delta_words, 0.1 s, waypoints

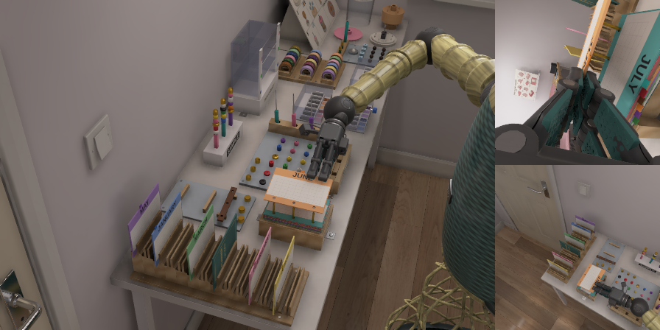R 188 947 1111, -32 21 -92, 8 98 19, 2. Base. Camera 1091, 1 64 77, 100 -1 0

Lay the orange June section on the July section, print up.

R down 4 tipaway 0 close 2 B501500500
